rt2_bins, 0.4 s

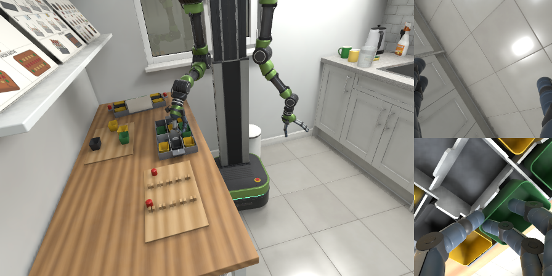R 402 -371 932, 5 1 -100, -79 61 -3, 11, tips 0 -7 145, 12 37 147, -12 6 144. L 196 383 686, 29 41 -87, -50 -71 -50, 126, tips 0 75 145, 12 -74 147, -12 -74 147. Base. Camera 1485 -276 1539, -85 3 -53, 10 99 -10

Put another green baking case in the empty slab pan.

0 128 129 123 128 128 128 234 128 126 129 128 128 128 128 128 128 128 128 128 128 128 128 0 128 128 128 128 128 128 128 128 128 128 128 128
